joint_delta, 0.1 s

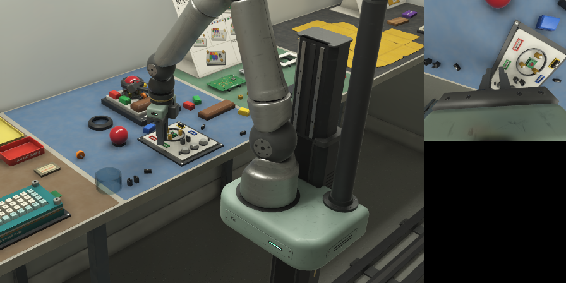R joints 76 11 -4 133 1 36 -21, 100 -348 52, 0 0 -100, -87 -49 0, 16. Torso joints 447. Base. Camera 1028 763 883, -62 -61 -50, -71 70 3

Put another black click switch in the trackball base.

R485493578522475484507500 B500500500
